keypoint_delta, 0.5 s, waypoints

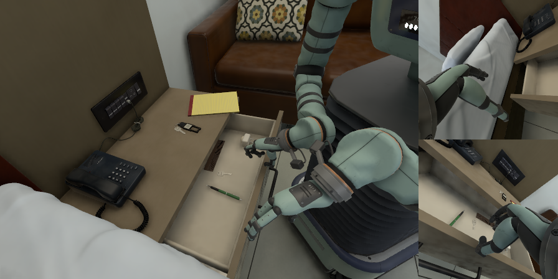R 95 531 430, -20 98 1, -82 -17 54, 24, tips 13 15 91, 13 66 92, 5 37 62. L 74 403 176, -31 94 -13, 87 34 35, 81, tips 13 10 103, 18 -89 104, 3 -89 105. Camera 681, -8 69 72, 99 11 0

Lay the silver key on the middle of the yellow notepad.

R454533561502498494528505509t500504498i501493498m500500499 L500500500
